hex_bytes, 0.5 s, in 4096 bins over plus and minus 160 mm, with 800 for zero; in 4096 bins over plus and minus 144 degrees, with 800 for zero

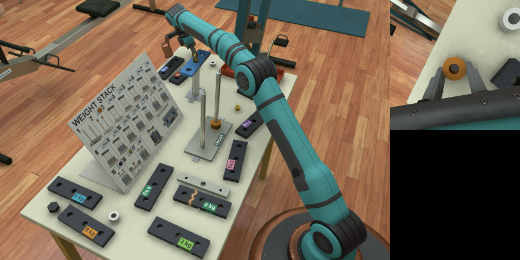R -6 894 1438, 36 93 10, 26 0 -97, 39. Base. Camera 914, 0 71 71, 100 0 0

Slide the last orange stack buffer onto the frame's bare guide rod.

8B38E357B8018017F9AD1800800800
